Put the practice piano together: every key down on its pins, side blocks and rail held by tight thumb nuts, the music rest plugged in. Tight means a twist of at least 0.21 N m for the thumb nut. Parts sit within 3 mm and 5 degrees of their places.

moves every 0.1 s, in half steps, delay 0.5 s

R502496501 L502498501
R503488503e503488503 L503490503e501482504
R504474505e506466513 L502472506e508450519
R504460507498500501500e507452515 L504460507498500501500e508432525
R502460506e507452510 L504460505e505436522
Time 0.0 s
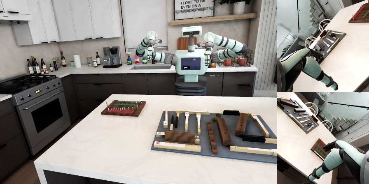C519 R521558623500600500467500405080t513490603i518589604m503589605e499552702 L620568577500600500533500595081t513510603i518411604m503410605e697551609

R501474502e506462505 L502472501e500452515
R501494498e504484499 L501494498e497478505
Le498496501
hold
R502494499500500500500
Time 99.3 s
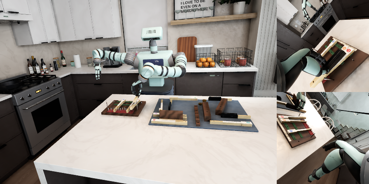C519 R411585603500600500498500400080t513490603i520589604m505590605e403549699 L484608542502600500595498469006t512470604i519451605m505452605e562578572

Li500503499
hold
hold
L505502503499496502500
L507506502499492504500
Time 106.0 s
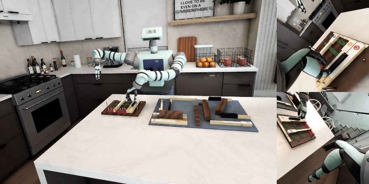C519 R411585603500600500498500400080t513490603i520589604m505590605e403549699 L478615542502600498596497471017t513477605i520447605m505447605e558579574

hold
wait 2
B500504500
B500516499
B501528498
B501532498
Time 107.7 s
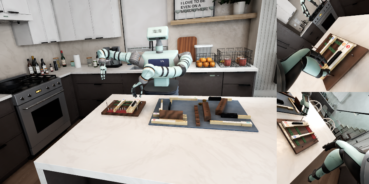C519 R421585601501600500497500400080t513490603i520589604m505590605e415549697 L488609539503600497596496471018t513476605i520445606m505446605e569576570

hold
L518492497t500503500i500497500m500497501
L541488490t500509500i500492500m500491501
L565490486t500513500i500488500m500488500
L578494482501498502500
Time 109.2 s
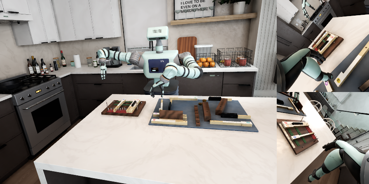C519 R423585600500600500497500400080t513490603i520589604m505590605e415549696 L528607527501600498596498473043t513489605i520433606m505433605e602581566

L601498473502498499500
L601498473
L601498473500498500500
L599498474
L599506474
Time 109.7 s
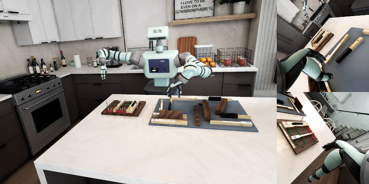C519 R423585600500600500497500400080t513490603i520589604m505590605e415549696 L555607520501600499596499474043t513489605i520433606m505433605e618581568

L593514476500500500500
L581526479500498500500
L564534484
L539536491
L520532496
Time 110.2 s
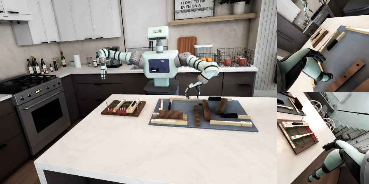C519 R423585600500600500497500400080t513490603i520589604m505590605e415549696 L582608512500600499597500475043t513489605i520433606m505433605e626578571

L509518502
hold
hold
hold
hold
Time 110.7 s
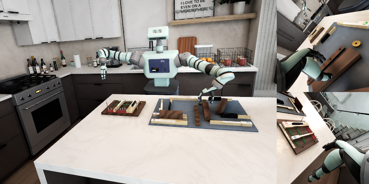C519 R423585600500600500497500400080t513490603i520589604m505590605e415549696 L597617507500600500597500476043t513489605i520433606m505433605e626579571

L498508499502502499500
L495520495
L495526495500502500500
L498526499
L501522502
L501518504
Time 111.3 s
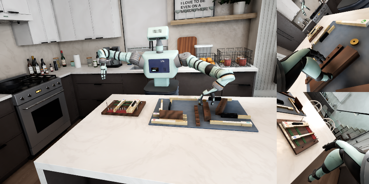C519 R423585600500600500497500400080t513490603i520589604m505590605e415549696 L597619507500600500597500475043t513489605i520433606m505433605e625580570

L501508504
hold
L501498502
hold
hold
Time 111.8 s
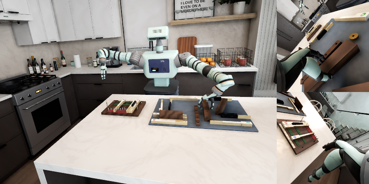C519 R423585600500600500497500400080t513490603i520589604m505590605e415549696 L596626506500600500597500474043t513489605i520433606m505433605e621582569

L501496504t500497500i500503500m500503500
Lt500494500i500505500m500505500
Li500505500
Lt500495500i500506500m500505500
Lt500495500i500507500m501500500
Lt500497499i500503499m500501499
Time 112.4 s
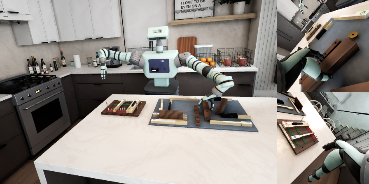C519 R423585600500600500497500400080t513490603i520589604m505590605e415549696 L596627506500600500597500474043t513489605i520433606m505433605e621582569

Lt500491498i499504499m500503499
Lt501485496i499507498m500506498
Lt501484496i499508498m500507498
Li499509498m500507498
hold
hold
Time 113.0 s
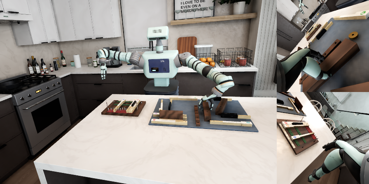C519 R423585600500600500497500400080t513490603i520589604m505590605e415549696 L596627506500600500597500474032t513483604i520439606m505438605e621582569

Lt501485497
hold
L499494504
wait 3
L501486504
L501476504
L501466504
L501458504
L501460504
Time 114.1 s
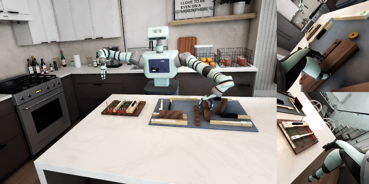C519 R423585600500600500497500400080t513490603i520589604m505590605e415549696 L596627506500600500597500474031t513482604i520439605m506438605e621582569

L501466504
L499480504
L499490504
hold
hold
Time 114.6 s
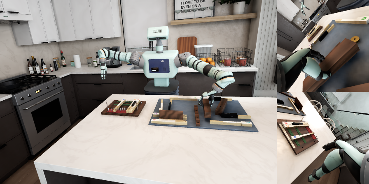C519 R423585600500600500497500400080t513490603i520589604m505590605e415549696 L597619506500600500597500474031t513482604i520439605m506438605e622579569

hold
L495482505
L490466507
L475454513
L457452518
L438456524
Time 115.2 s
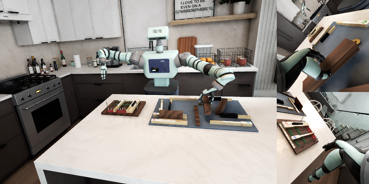C519 R423585600500600500497500400080t513490603i520589604m505590605e415549696 L597617506500600500597500474031t513482604i520439605m506438605e623578569

L423462530
L412474533e493500498
L406482535
L406490535
L406494535
